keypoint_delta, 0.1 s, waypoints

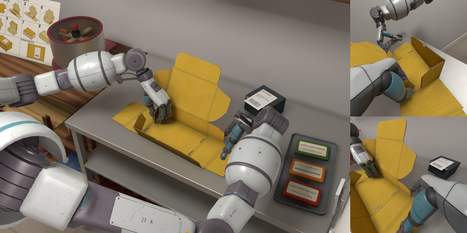R 163 1034 1017, -54 84 -6, 17 17 97, 85, tips 21 -14 152, 22 129 153, 9 54 93. L -91 1062 1193, -3 100 0, -82 -3 58, 0, tips 22 -49 152, 26 -66 154, 6 -64 152. Base. Camera 1085, -1 66 75, 100 2 0

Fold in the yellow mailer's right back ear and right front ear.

R478500497515495479493504470t500500500i500500500m500500500 L502519502493499501493500501t502472488i503518492m500504498 B500500500
